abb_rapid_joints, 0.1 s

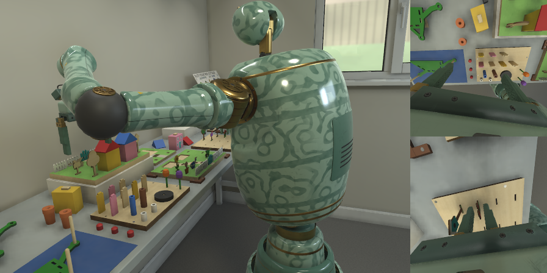R joints 99 57 -97 74 120 -95 -59, 569 -433 29, 0 0 -100, -97 -26 0, 22. L joints 131 84 -100 113 150 -135 80, 404 439 207, 0 0 -100, 0 -100 0, 110. Torso joints 241. Base. Camera -338 862 420, 61 -75 -25, -79 -62 -5
T_ROB_R: MoveAbsJ [98.6,57.1,-97.3,74.0,119.7,-95.1,-59.4], vmax, fine, tool0;
T_ROB_R: g_MoveTo 22.4;
T_ROB_L: MoveAbsJ [131.2,84.5,-99.9,112.7,150.3,-134.9,79.8], vmax, fine, tool0;
T_ROB_L: g_MoveTo 110.0;
Set_torso [241.3];
Set_base [0.0,0.0,0.0];

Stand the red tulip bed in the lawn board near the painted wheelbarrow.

T_ROB_R: MoveAbsJ [98.7,57.1,-97.3,74.2,119.8,-95.2,-59.3], vmax, fine, tool0;
T_ROB_R: g_MoveTo 0.4;
